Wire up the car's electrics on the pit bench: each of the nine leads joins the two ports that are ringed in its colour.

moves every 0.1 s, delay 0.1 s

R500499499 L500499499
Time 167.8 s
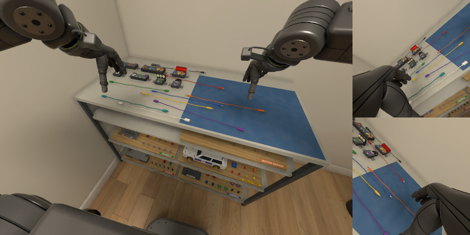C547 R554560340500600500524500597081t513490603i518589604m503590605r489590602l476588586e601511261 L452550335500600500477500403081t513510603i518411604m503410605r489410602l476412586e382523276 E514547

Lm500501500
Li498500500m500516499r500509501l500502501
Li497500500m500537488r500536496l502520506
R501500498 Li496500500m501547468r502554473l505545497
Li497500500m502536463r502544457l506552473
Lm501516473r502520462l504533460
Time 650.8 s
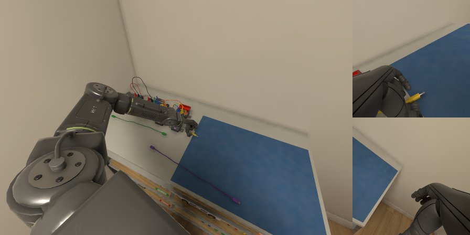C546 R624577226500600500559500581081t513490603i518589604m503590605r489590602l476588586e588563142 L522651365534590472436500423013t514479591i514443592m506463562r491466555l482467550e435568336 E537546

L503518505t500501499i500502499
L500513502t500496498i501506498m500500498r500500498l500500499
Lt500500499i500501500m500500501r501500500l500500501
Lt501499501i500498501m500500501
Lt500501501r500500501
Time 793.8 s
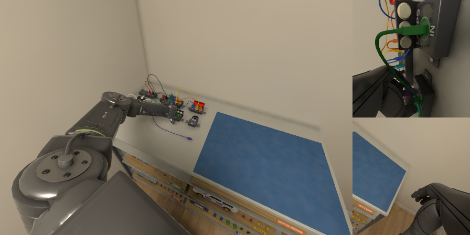C546 R624577226500600500559500581081t513490603i518589604m503590605r489590602l476588586e588563142 L471647414433564538452503412000t511466588i514446593m506462553r492464547l482465543e442576336 E537546

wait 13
Lt508476480i508532473
L500501499500500500500t508479484i508531476m500500501l500500501
L500499499t505490493i504520488m500501504r500502503l501501503
Lt504504501i501506497m500501507r500501505l501502506
Lt503508502i500500499m499499506r500502507l500501504
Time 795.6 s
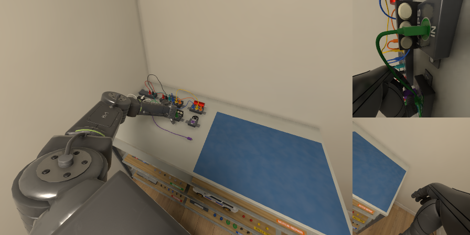C546 R624577226500600500559500581081t513490603i518589604m503590605r489590602l476588586e588563142 L472647414433564538452503412000t512468589i515448593m506463557r492465550l482467545e442576336 E537546

Lt503508502i500499499m499500505
L499499498t502506501m500501503r500501503l500500501
L499494500500500497500t500502500m500501503l500500501
L499489502500501494500r500500501l500500501e493491502
L498486503500501492500t499499500l500500501
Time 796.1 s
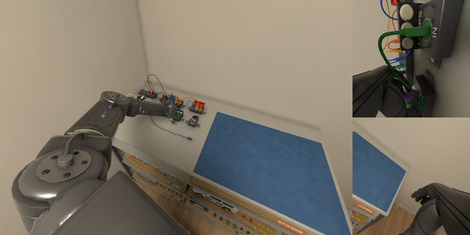C546 R624577225500600500559500581081t513490603i518589604m503590605r489590602l476588586e588563142 L472646414435566538452504412008t515475590i515447592m505464562r492466555l482467548e440575336 E537546

L497485504500501492500
Ll501500501
L498494501500500497500
hold
hold
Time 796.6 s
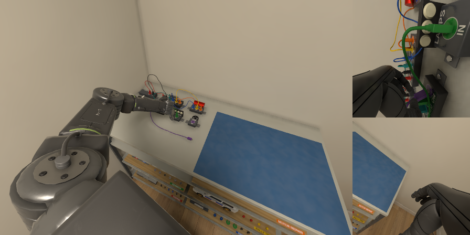C546 R624577225500600500559500581081t513490603i518589604m503590605r489590602l476588586e588563142 L471642415440570539452507413007t514475591i515447592m505464563r492466556l482467550e437572336 E537546

hold
L497499501
L495500502
L493501502
L493501502
L495501501
